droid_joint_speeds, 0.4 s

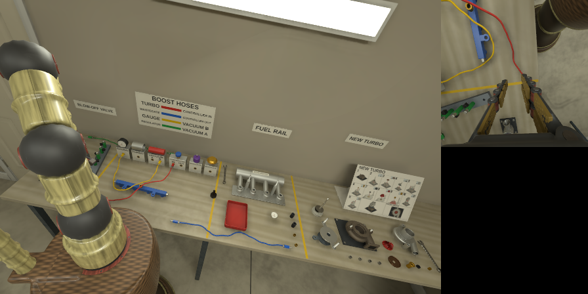R joints -31 7 44 106 -2 23 -40, 405 218 996, 1 -1 -100, -95 31 -1, 34. Torso joints 373. Base. Camera -298 -264 1867, 75 -16 -64, -9 -98 15

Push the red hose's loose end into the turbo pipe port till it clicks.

[-0.38, 0.26, 0.07, -0.19, -0.01, -0.13, -0.35, 0.74, 0.000, 0.000, 0.000, 0.000]
